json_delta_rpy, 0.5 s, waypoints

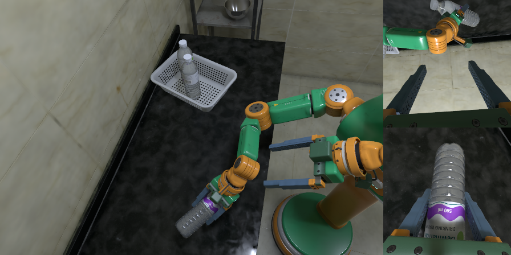R 541 -168 91, 62 -4 -78, 16 -97 18, 57. L 376 -101 359, 55 -57 -61, 72 70 0, 80. Camera 603 63 906, -19 -53 -83, -87 48 -11

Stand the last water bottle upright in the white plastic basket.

{"right": {"position": {"x": -77.3, "y": -120.7, "z": 68.0}, "rotation": {"roll": -19.9, "pitch": 16.3, "yaw": 20.2}, "grip": 0.56}, "left": {"position": {"x": -0.5, "y": 0.2, "z": 0.1}, "rotation": {"roll": 0.0, "pitch": 0.0, "yaw": 0.1}}}
